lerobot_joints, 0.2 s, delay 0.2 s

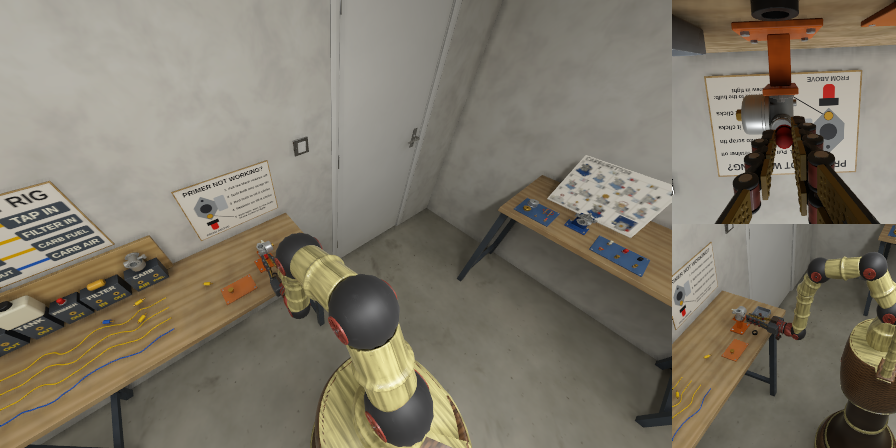R joints -2 32 67 75 1 -84 0, 729 15 975, 100 1 -2, -1 100 0, 15. Torso joints 347. Base. Camera 46 144 1841, 56 -42 -71, -59 -81 0
{"j1.pos": -1.8, "j2.pos": 32.3, "j3.pos": 67.3, "j4.pos": 74.6, "j5.pos": 1.4, "j6.pos": -83.6, "j7.pos": -0.2, "grip.pos": 11, "t1.pos": 347.0, "forward.pos": 0.0, "left.pos": 0.0, "turn_left.pos": 0.0}

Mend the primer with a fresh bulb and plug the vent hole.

{"j1.pos": -1.6, "j2.pos": 34.7, "j3.pos": 64.5, "j4.pos": 75.9, "j5.pos": 1.5, "j6.pos": -85.7, "j7.pos": -0.2, "grip.pos": 7, "t1.pos": 347.1, "forward.pos": 0.0, "left.pos": -0.1, "turn_left.pos": 0.0}
